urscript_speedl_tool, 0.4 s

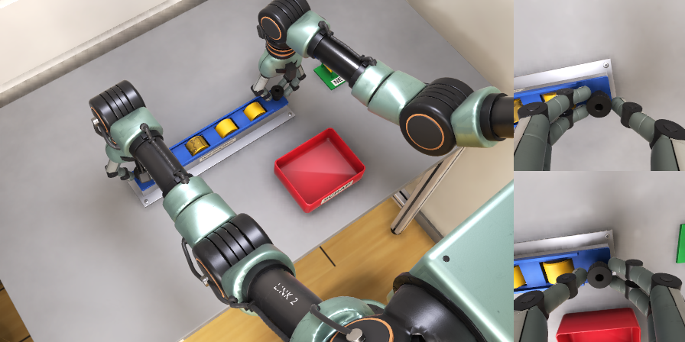R 73 1053 686, 0 100 0, 86 -1 51, 23, tips 0 -22 145, 12 18 146, -12 18 146. L -194 1053 495, 0 100 0, -93 0 -36, 23, tips 0 22 145, 12 -18 147, -12 -18 146. Base. Camera 1127, 3 90 43, 100 -3 0

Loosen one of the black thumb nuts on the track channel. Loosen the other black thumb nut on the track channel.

speedl(in_tool([-0.002, -0.002, 0.000, -0.01, 0.01, -1.56]), a=5) # right
rq_move(248) # right
set_thumb([0.000, 0.058, -0.023]) # right
set_index([0.000, -0.039, -0.014]) # right
set_middle([0.000, -0.033, -0.012]) # right
speedl(in_tool([0.002, 0.003, 0.000, 0.00, -0.01, -1.55]), a=5) # left
rq_move(247) # left
set_thumb([0.000, -0.047, -0.018]) # left
set_index([0.000, 0.027, -0.012]) # left
set_middle([0.000, 0.029, -0.013]) # left
set_base([0.000, 0.000, 0.000])
